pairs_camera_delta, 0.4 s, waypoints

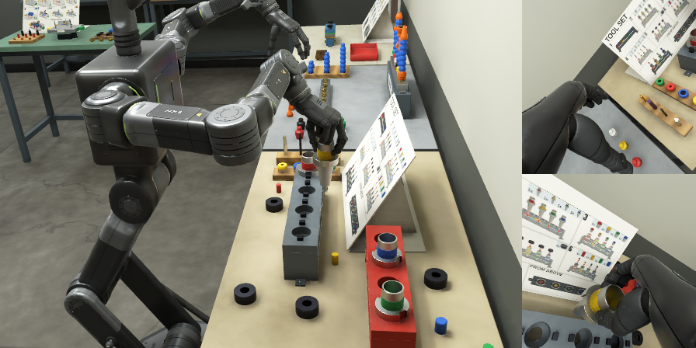R 158 -64 1355, 6 88 46, 92 13 -37, 30, tips 14 23 124, 24 68 126, 4 69 126, -10 43 56, -22 42 51. L 82 -383 1783, 7 89 46, -88 -16 45, 96, tips 15 12 123, 21 -106 124, 4 -106 125, -13 -107 122, -28 -104 102. Base. Camera 832, -7 -88 -46

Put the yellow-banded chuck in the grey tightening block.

R: position x=-44 y=-24 z=+63 rotation rx=+0.2 ry=+5.3 rz=+2.7 grip=-15 thumb thumb_x=+3 thumb_y=+37 thumb_z=-15 index index_x=-3 index_y=-20 index_z=-7 middle middle_x=+1 middle_y=-19 middle_z=-8 ring ring_x=+0 ring_y=+0 ring_z=+0 little little_x=+1 little_y=-1 little_z=+1 | L: position x=+0 y=+0 z=+0 rotation rx=+0.1 ry=+0.0 rz=+0.0 | base forward=+0 left=+0 turn_left=+0.0
